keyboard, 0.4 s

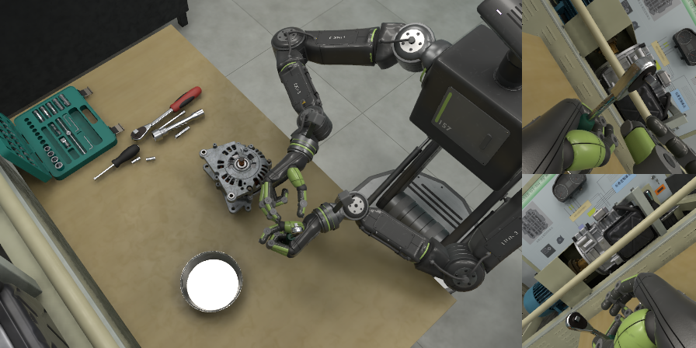R 50 967 425, 19 21 -96, -98 -2 -20, 34, tips 15 22 124, 23 72 125, 6 71 126, -10 40 66, -21 39 60. L -13 1031 409, -98 -4 18, 19 -13 97, 0, tips 26 -67 106, 21 -44 62, 5 -40 64, -10 -36 59, -18 -33 50. Camera 1968, -1 88 47, 100 1 0

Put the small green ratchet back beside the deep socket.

R> d9 f5 s26 j5 x1
